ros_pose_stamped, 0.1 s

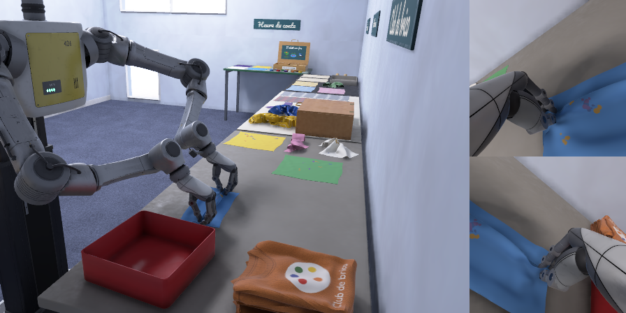R 625 -13 17, 0 0 -100, 100 6 0, 0, tips 17 43 133, 26 57 136, 5 59 135, -11 59 132. L 614 210 18, 0 0 -100, -96 -26 0, 0, tips 17 -42 134, 26 -56 136, 7 -58 136, -11 -60 132. Base. Camera 1042 -971 586, -30 90 -33, 95 32 3
right_pose: {position: {x: 0.6246, y: -0.0128, z: 0.0173}, orientation: {x: 0.686, y: 0.728, z: 0.001, w: 0.001}}
right_gripper: {position: 0.0000}
right_thumb: {thumb_x: 0.0174, thumb_y: 0.0432, thumb_z: 0.1329}
right_index: {index_x: 0.0262, index_y: 0.0566, index_z: 0.1359}
right_middle: {middle_x: 0.0054, middle_y: 0.0585, middle_z: 0.1353}
right_ring: {ring_x: -0.0114, ring_y: 0.0589, ring_z: 0.1321}
left_pose: {position: {x: 0.6140, y: 0.2104, z: 0.0183}, orientation: {x: -0.795, y: 0.606, z: 0.001, w: 0.000}}
left_gripper: {position: 0.0000}
left_thumb: {thumb_x: 0.0172, thumb_y: -0.0424, thumb_z: 0.1337}
left_index: {index_x: 0.0258, index_y: -0.0560, index_z: 0.1357}
left_middle: {middle_x: 0.0069, middle_y: -0.0579, middle_z: 0.1357}
left_ring: {ring_x: -0.0113, ring_y: -0.0596, ring_z: 0.1321}
base: {forward: 0.0000, left: 0.0000, turn_left: 0.000}

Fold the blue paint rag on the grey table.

right_pose: {position: {x: 0.6277, y: -0.0131, z: 0.0161}, orientation: {x: 0.686, y: 0.727, z: 0.001, w: 0.001}}
right_gripper: {position: 0.0414}
right_thumb: {thumb_x: 0.0133, thumb_y: 0.0202, thumb_z: 0.1341}
right_index: {index_x: 0.0253, index_y: 0.0803, index_z: 0.1357}
right_middle: {middle_x: 0.0064, middle_y: 0.0793, middle_z: 0.1348}
right_ring: {ring_x: -0.0114, ring_y: 0.0785, ring_z: 0.1322}
left_pose: {position: {x: 0.6173, y: 0.2117, z: 0.0158}, orientation: {x: -0.795, y: 0.606, z: 0.001, w: 0.000}}
left_gripper: {position: 0.0407}
left_thumb: {thumb_x: 0.0136, thumb_y: -0.0191, thumb_z: 0.1344}
left_index: {index_x: 0.0253, index_y: -0.0790, index_z: 0.1356}
left_middle: {middle_x: 0.0059, middle_y: -0.0762, middle_z: 0.1354}
left_ring: {ring_x: -0.0113, ring_y: -0.0790, ring_z: 0.1316}
base: {forward: 0.0000, left: -0.0001, turn_left: 0.000}
